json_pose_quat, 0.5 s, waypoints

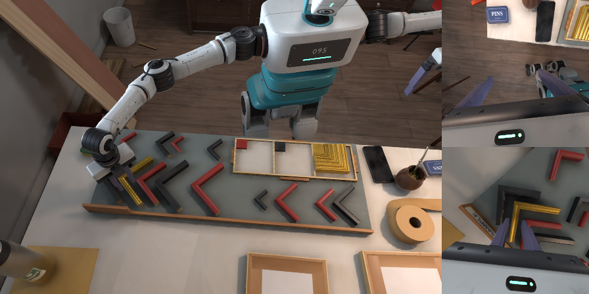R 404 -699 73, -1 0 -100, -51 86 0, 34. L 291 365 212, 0 0 -100, 0 -100 0, 128. Base. Camera 871 -448 975, -52 8 -85, 16 99 -1
{"right": {"position": [0.404, -0.699, 0.073], "rotation": [0.003, 0.267, -0.964, -0.001], "gripper": 0.034}, "left": {"position": [0.291, 0.365, 0.212], "rotation": [0.000, 1.000, 0.000, 0.000], "gripper": 0.128}, "base": [0.000, 0.000, 0.000]}

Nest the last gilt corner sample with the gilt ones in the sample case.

{"right": {"position": [0.406, -0.701, 0.048], "rotation": [0.001, 0.267, -0.964, 0.001]}}
